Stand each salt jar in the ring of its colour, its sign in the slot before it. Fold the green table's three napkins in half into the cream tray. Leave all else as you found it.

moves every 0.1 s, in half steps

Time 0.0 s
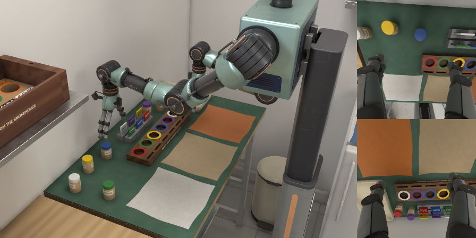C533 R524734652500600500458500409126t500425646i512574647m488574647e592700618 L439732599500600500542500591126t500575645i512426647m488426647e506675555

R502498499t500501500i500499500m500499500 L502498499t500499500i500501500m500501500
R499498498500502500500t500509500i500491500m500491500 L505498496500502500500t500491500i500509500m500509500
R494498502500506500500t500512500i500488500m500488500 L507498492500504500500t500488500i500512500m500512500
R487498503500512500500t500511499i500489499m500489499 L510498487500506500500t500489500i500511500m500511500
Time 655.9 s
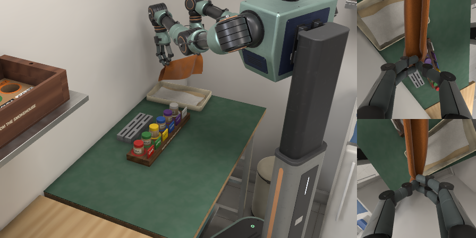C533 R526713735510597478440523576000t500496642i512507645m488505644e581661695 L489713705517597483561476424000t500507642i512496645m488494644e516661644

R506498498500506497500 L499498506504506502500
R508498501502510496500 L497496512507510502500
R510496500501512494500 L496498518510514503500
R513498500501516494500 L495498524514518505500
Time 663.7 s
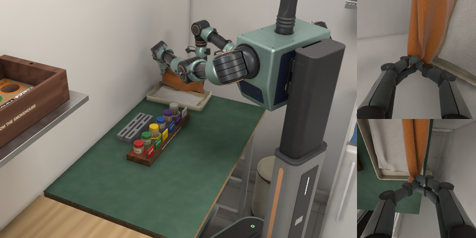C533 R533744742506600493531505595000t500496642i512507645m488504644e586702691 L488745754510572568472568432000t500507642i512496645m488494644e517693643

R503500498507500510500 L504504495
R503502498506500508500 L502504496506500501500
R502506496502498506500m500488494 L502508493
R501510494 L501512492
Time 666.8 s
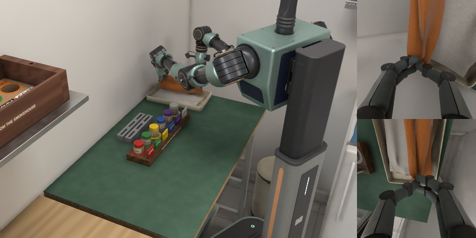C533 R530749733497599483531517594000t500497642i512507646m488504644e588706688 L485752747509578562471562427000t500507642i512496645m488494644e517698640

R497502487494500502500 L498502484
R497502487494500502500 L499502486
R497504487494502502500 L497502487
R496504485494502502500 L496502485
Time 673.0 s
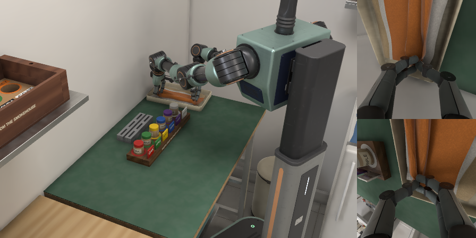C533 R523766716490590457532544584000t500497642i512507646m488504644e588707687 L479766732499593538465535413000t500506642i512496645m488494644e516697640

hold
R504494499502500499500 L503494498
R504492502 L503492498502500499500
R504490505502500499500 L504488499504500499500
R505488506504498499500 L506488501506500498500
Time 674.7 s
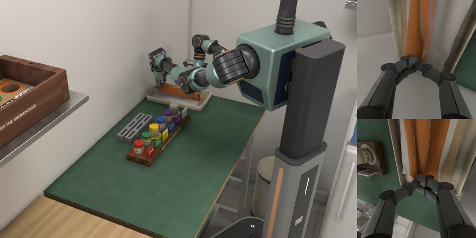C533 R526757723493594467533534588000t500497642i512507646m488504644e588707687 L481758738504586551468549419000t500506642i512496645m488494644e518701638

R505482506504500499500 L503482508506502498500
R506482508504502499500 L505484506506500498500
R506484508504502499500 L506486508506500498500
R506484508506500498500 L509488508506502498500
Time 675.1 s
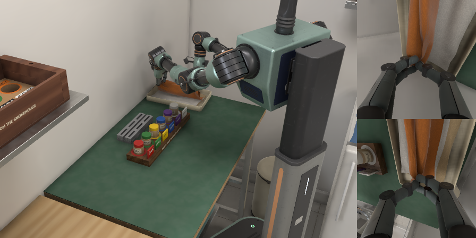C533 R527753725493595470534530589000t500497642i512507646m488504644e588707687 L482755740506584554468553422000t500506642i512496645m488494644e518701638

R507486510507500500500 L507488510504502499500
R507486510507500500500 L506490511504500499500
R507488512507500500500 L507490512504500499500
R508488514507500500500 L508490514506500498500
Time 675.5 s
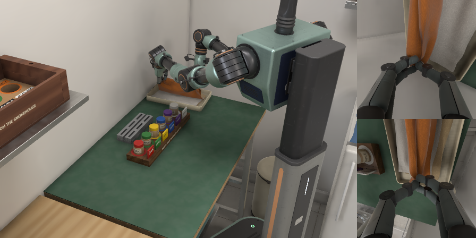C533 R528751727494596474534526590000t500497642i512507646m488504644e588707687 L483753743507582557468556423000t500506642i512496645m488494644e517699639

R508492514509500498500 L507492512506500498500
R508496514509500498500 L509494511504500499500
R507498512508498497500 L509496511506500501500
R508498514508498497500 L509496511507498500500
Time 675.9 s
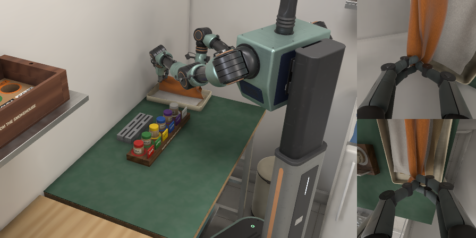C533 R529750731496598480534520592000t500497642i512507646m488504644e588707687 L485752746508580560468559426000t500506642i512496645m488494644e517697641

R508498514508498497500 L509500511
R507500512508500497500 L507500510504498499500
R506500508506500498500 L506498508
R505500506506500498500 L507498502504500499500
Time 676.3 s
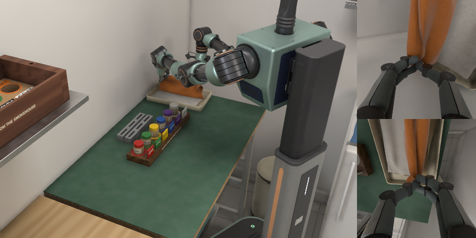C533 R531750734498599485534515593000t500497642i512507646m488504644e588706688 L486753749508578562470561427000t500506642i512496645m488494644e517695642

hold
L504500495
hold
hold
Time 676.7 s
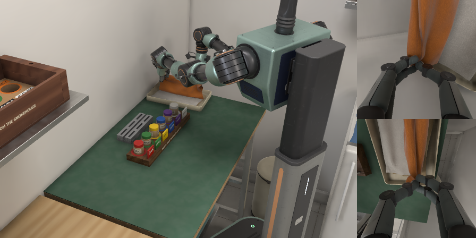C533 R531751735498599486534513593000t500497642i512507646m488504644e588706688 L486753750508577563470563428000t500506642i512496645m488494644e517695642

hold
hold
hold
L502496493
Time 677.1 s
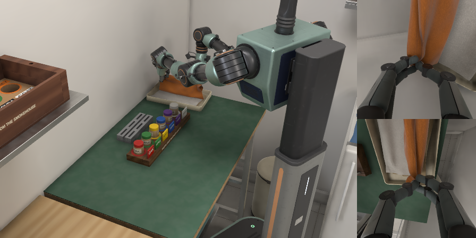C533 R531751735498599486534513593000t500497642i512507646m488504644e588706688 L486753750508577563470563428000t500506642i512496645m488494644e517695642

hold
hold
hold
hold
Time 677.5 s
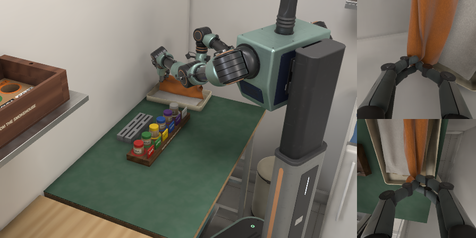C533 R531751735498599486534513593000t500497642i512507646m488504644e588706688 L486753749508577563470562428000t500506642i512496645m488494644e517696641

hold
hold
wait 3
R503496498 L503494498
R503492498501500502500 L503490498
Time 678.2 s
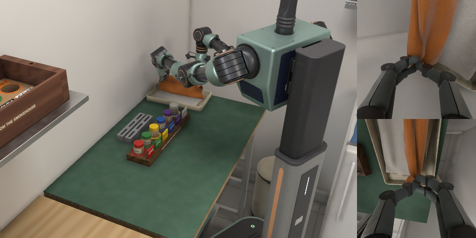C533 R531750735498599486534513593000t500497642i512507646m488504644e588707687 L486753749508577563470562428000t500506642i512496645m488494644e517696641

R502488499502498506500 L503486498
R503486500502498506500 L503482498
R504484502504500505500 L504482499
R504482502505500506500 L504482502499500498500
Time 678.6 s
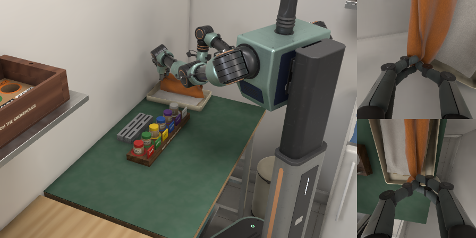C533 R531748735495599488533513594000t500497642i512507646m488504644e589708687 L486750750508577563470562428000t500506642i512496645m488494644e518696642

R504484502503498508500 L504482502
R505486504502498506500 L504480502
R506486505504498505500 L506484501
R506484508505498504500 L505482504502502499500
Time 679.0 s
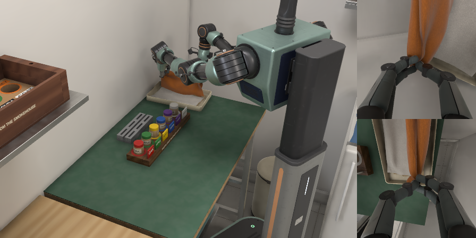C533 R532745737491599490531512594000t500497642i512507646m488504644e590709686 L486747751508577563470562428000t500506642i512496645m488494644e517693643

R506486508507498502500 L505484504503502498500
R504486509507498500500 L504484505504500499500
R504490509506498498500 L504490502504498499500
R504494509505500496500 L505494504506500498500
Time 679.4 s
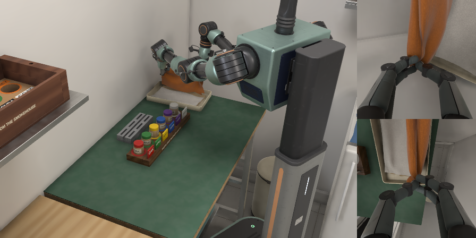C533 R532743739491599495530508595000t500497642i512507646m488504644e590709686 L487745753509576565471564429000t500507642i512496645m488494644e517692643

R506498508504500495500 L506498501506500498500
R503498508504500492500 L504498502506500498500
R502500506504498492500 L506500501507500500500
R502500503504498492500 L503498500507500500500
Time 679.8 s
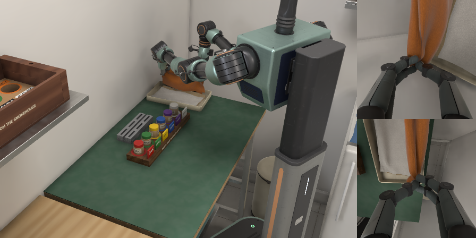C533 R533743741496600497530504595000t500497642i512507646m488504644e589708687 L488745754510573568472568432000t500507642i512496645m488494644e517692643

R504500502 L505502496504498499500
R503500500502500496500 L503498498504498499500
hold
hold
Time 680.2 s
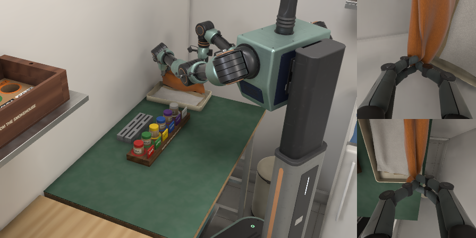C533 R533744742499600498529502596000t500497642i512507646m488504644e588707687 L488746755510571570473570434000t500507642i512496645m488494644e517694642

L502498496
hold
hold
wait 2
R500500497 L501498494
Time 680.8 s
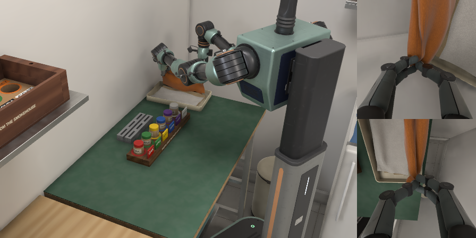C533 R533744742499600498529502596000t500497642i512507646m488504644e588707687 L488746755510571570473570434000t500507642i512496645m488494644e517694642

R500502497499500498500 L501502494
R499506496497500500500 L501506492
R501506494497500500500 L501506492
R500508493497500500500 L501508492498500501500
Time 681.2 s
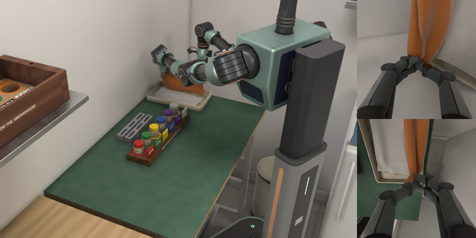C533 R533746741499600497529503596000t500497642i512507646m488504644e588706688 L487748754510571570473570434000t500507642i512496645m488494644e517695642

R500506493497500500500 L501506492
R498506491497500500500 L500506490497500500500
R498506491497500500500 L500508487497500500500
R498506491496502501500 L499506488497500502500
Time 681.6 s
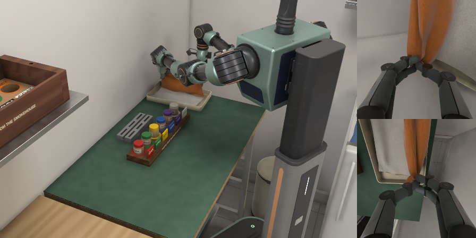C533 R532747740500600495529505595000t500497642i512507646m488504644e588706688 L487749753510572569473569432000t500507642i512496645m488494644e517694642

R500504490496502501500 L500506487497500502500
R500504490 L501504489
R499506488497500500500 L503506490498500501500
R497506490496502501500 L501506492
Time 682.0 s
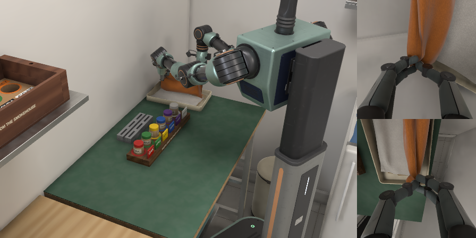C533 R532749738500600492530508595000t500497642i512507646m488504644e588707687 L487751751509573567472567431000t500507642i512496645m488494644e517696641

R498506491496504501500 L500504493
R500506493 L500504493
R501504494497502500500 L502502493
hold
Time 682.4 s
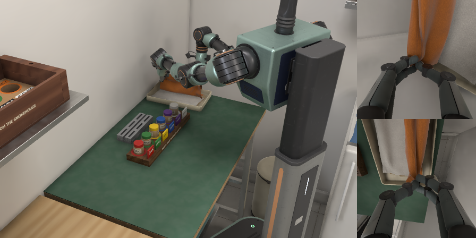C533 R531750737499599489532511594000t500497642i512507646m488504644e588706688 L486753751509573567472567431000t500507642i512496645m488494644e517696641

hold
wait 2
R503494498
R503490500503498500500
R504486502503496500500 L503494498500498500500
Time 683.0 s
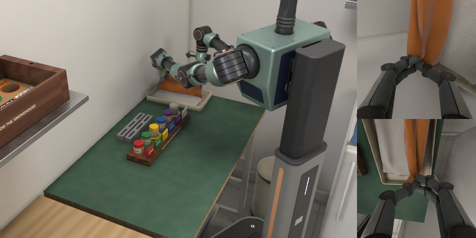C533 R531750737499599490532510594000t500497642i512507646m488504644e588706688 L486753751509573567472567431000t500507642i512496645m488494644e517696641

R504484502504494502500
R505484506506496501500 L505494496499498498500
R505486506506496501500 L504494495499498498500
R505486506506494501500 L504494495499498498500
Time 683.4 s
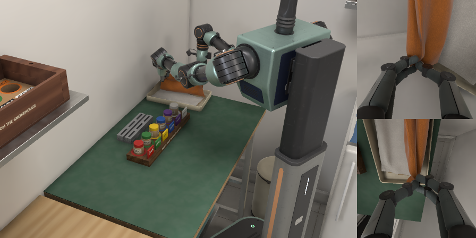C533 R532747739499600493529507595000t500497642i512507646m488504644e588706688 L487752751509574567473566430000t500507642i512496645m488494644e517696641

R505488506506494501500 L504496495500498497500
R505488506504492499500 L505496496500496497500
R503490508504492499500 L503496498499496496500
R504492509506492501500
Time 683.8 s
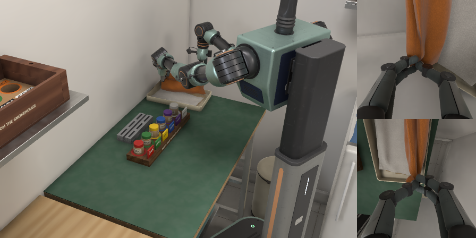C533 R533745740499600496524504597000t500497642i512507646m488504644e588706688 L487752751509574567476567429000t500507642i512496645m488494644e517696641

R504494509507494500500 L502496496499498498500
R506494508506494498500 L504496495499498498500
R504496509506492498500 L505496496500496497500
R504498509506492498500 L503496498500496497500
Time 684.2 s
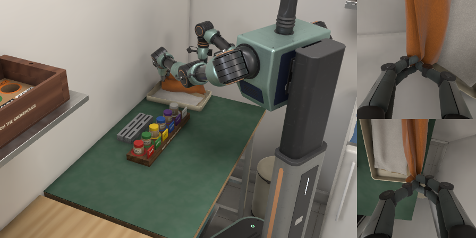C533 R533744743500600500520500598000t500497642i512507646m488504644e588706688 L487752751509574566478566429000t500507642i512496645m488494644e517696641

R504500509506494498500 L505498496500498497500
R505500506504494499500 L503496498500498497500
R504500505504496499500 L504496495
hold
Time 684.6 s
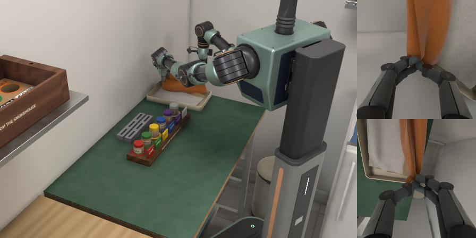C533 R534745745501600504515496599000t500497642i512507646m488504644e588706688 L487752751509574567481567428000t500507642i512496645m488494644e517696641

R502498499
hold
hold
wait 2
R503496500501498502500 L502496496500498497500
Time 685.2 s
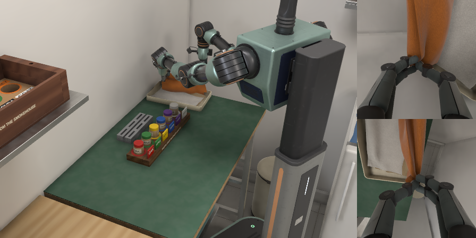C533 R534745745501600504515496599000t500497642i512507646m488504644e588706688 L487752751509574567481567428000t500507642i512496645m488494644e518696641

R504494502503494500500
R505492506504492499500 L504498495499496496500
R506492508506492501500 L506498495498496494500
R506492511507492500500 L506498495500496493500
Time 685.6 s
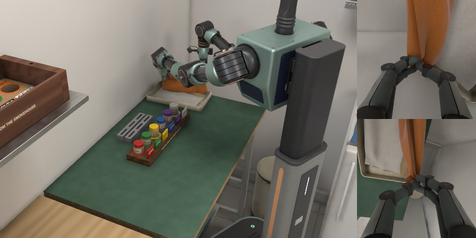C533 R534744747501600507511493599000t500497642i512507646m488504644e588707688 L488752751510574566485567427000t500507642i512496645m488494644e517695642

R506494511507492500500 L506496495500496493500
R504494509507492500500 L505498494500496493500
R506496511506492501500 L506496495500496493500
R507496512504490499500 L506496495501496494500
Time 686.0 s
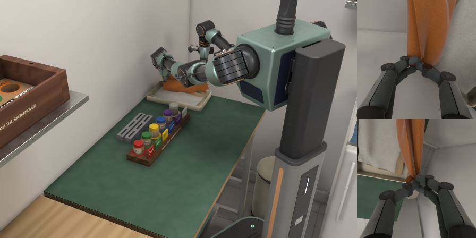C533 R535743749500599511505489599000t500497642i512507646m488504644e589707687 L488752751512574566491567427000t500507642i512496645m488494644e517695642

R507496515503490500500 L506496495499496496500
R508498517503490500500 L508496494499496496500
R508498517503490500500 L508496494498496494500
R507498515502490499500 L508498494498498494500
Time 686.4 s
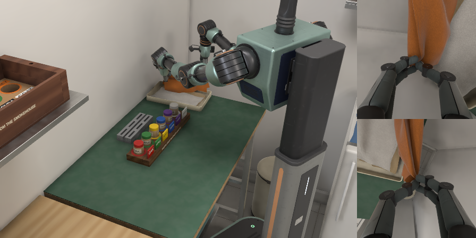C533 R536743752500599513499487599000t500497642i512507646m488504644e590707689 L489752751513574566495567426000t500507642i512496645m488494644e518696641

R506500511500490500500 L506496495498498494500
R504502505500494500500 L504496495500498497500
R503506500501496502500
R502510499 L502498496
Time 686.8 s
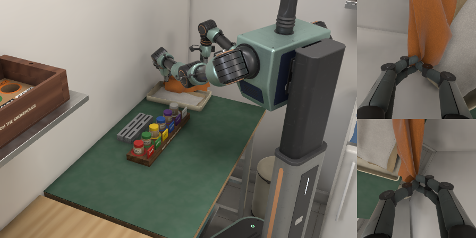C533 R537744755499599513493487599000t500497642i512507646m488504644e591707690 L490752751514574566498567425000t500507642i512496645m488494644e517696641

R503516498
R503516498
R503514498
hold
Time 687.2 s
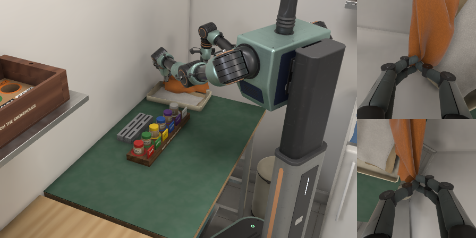C533 R537747755498599514493486599000t500496642i512507646m488504644e591708690 L490752751514574566498567426000t500507642i512496645m488494644e517695642

R503500498 L501496494
hold
hold
L502496496
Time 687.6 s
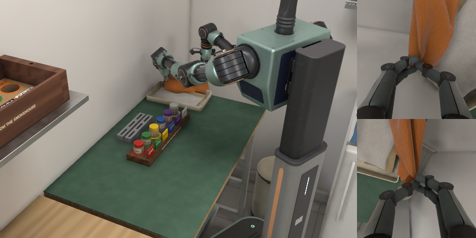C533 R537748755498599514493486599000t500496642i512507646m488504644e591708690 L490752751514574566498567426000t500507642i512496645m488494644e517695641

hold
R500496497
R500494497502502499500 L502494496
R501490494502504499500 L500490497501500502500
